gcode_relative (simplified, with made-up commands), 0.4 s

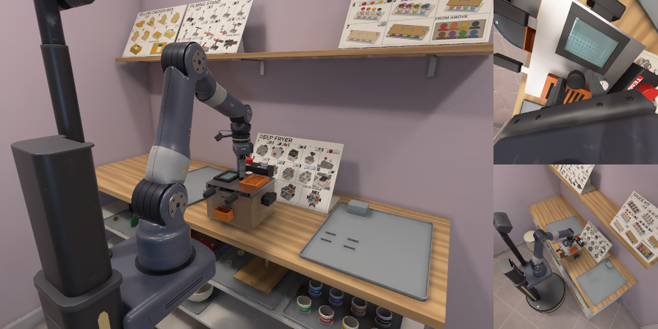R 478 46 187, 0 0 -100, 69 72 0, 42. Base. Camera -376 -580 563, 78 55 -31, 57 -82 0

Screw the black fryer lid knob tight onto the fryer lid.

G91 G1 X-0.2 Y0.3 Z0.2 A0.0 B0.1 C29.8 S41.9
